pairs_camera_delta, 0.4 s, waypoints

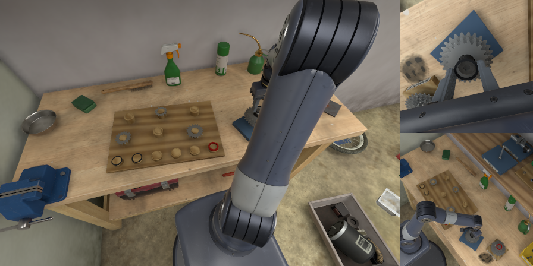R 245 -102 733, 0 57 82, -99 12 -8, 39. Camera 668, 0 -57 -82

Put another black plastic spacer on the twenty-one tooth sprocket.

position x=-1 y=+4 z=+6 grip=-6
